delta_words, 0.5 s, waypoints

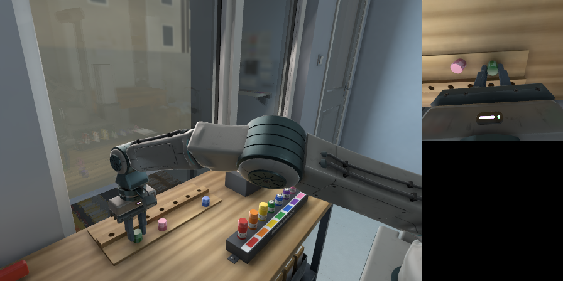R -192 454 525, 0 100 1, -67 0 -74, 25. Base. Camera 485, 1 33 94, 100 -2 0

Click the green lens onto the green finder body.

R right 60 up 70 away 20 tipaway 0 close 9 B500500499
